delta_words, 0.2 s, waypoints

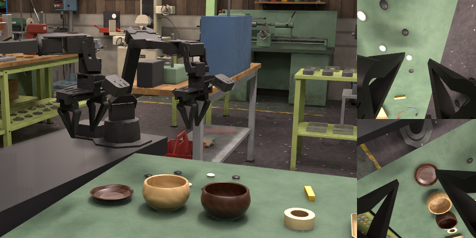R -218 281 1158, -5 100 5, 50 -2 86, 66. L 47 310 1372, 2 100 1, 52 -1 85, 42. Camera 448, 0 21 98, 100 -1 0

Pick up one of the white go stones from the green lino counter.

R right 0 L right 23 down 31 near 22 tipaway 0
